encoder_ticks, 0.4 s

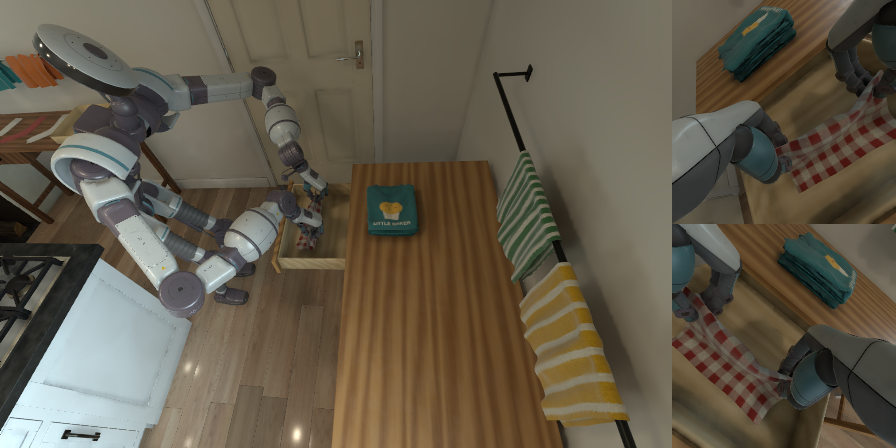R joints 88 45 -82 111 46 -74 62, 655 -114 768, -25 -3 -97, 96 11 -25, 2, tips 20 49 151, 30 71 154, 6 71 154. L joints 95 42 -90 111 47 -72 68, 657 79 769, -23 3 -97, -96 13 24, 1, tips 23 -50 151, 30 -71 154, 6 -72 153. Torso joints 436. Base. Camera 958 -869 1886, -14 58 -81, 99 7 -12
3045,2564,1118,3313,2573,1206,2756,2,20,49,151,30,71,154,6,71,154,3125,2525,1019,3306,2580,1231,2819,1,23,-50,151,30,-71,154,6,-72,153,436,0,0,2048

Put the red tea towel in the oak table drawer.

3042,2534,1121,3237,2595,1227,2719,0,23,60,147,29,62,150,6,67,152,3126,2498,1011,3228,2613,1265,2778,0,23,-61,147,30,-62,150,6,-68,152,436,0,0,2048
